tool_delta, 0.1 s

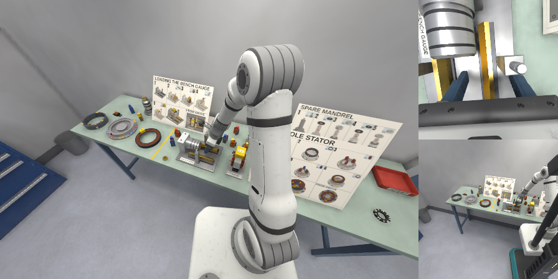R -4 641 497, -28 95 12, 36 -1 93, 68. Base. Head 4 49. Camera 684, 0 76 65, 100 0 0

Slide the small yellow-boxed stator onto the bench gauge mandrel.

R500500498 B500500500 E499500
